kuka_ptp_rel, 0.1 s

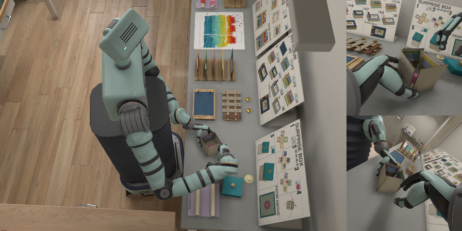R joints 13 48 -11 96 -119 95 96, 380 -282 99, -14 13 -98, 30 95 9, 30, tips 13 18 104, 20 61 105, 6 61 105. L joints 14 -1 -64 81 -27 -49 141, 343 -175 20, 21 -79 -57, -96 -28 4, 45, tips 13 1 104, 19 -88 103, 6 -26 77. Torso joints 333. Base. Camera 182 -855 1603, 0 48 -88, 99 -11 -6

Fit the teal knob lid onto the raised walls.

R: PTP_REL {A1 -1.56, A2 -1.29, A3 3.95, A4 -1.09, A5 -1.86, A6 -0.37, A7 6.11}
R: GRIP(29.9)
L: GRIP(30.8)
